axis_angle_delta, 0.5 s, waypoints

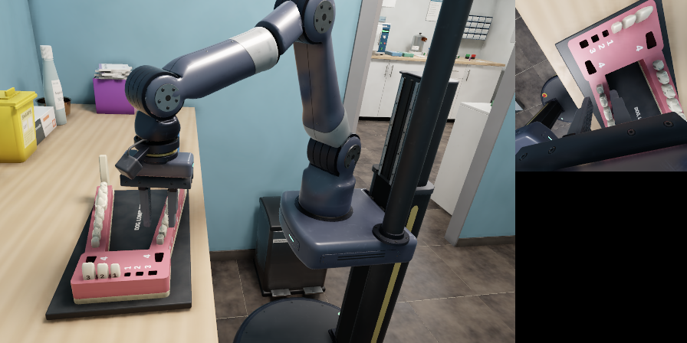R 492 256 103, 1 0 -100, 99 -14 1, 31. Base. Camera 457 803 453, -22 -88 -42, -98 20 8

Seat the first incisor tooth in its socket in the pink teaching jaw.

position: -0.1 -14.3 4.7; rotation: -0.08 0.11 0.99 1.6
base: 0.0 0.0 0.0
